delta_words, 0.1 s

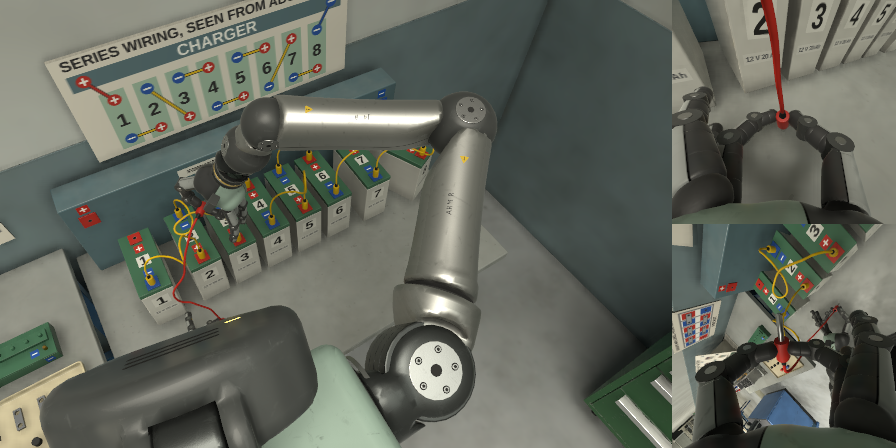R -239 760 560, -49 86 13, 84 50 -21, 9, tips 0 -16 128, 23 79 145, 0 11 130, -23 77 145. L -250 1125 483, 2 39 92, 100 -5 -1, 9, tips 0 13 144, 23 -83 142, 0 -14 145, -23 -83 143. Base. Camera 1918, 2 82 57, 100 -2 0

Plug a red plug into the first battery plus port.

R right 7 down 13 away 2 tipnear 2 cw 4 tipleft 4 close 9t500508496i500500500m500487491r500500500 L left 2 up 22 near 1 close 9t500480489i500505503m500531483r500505502 B500500500
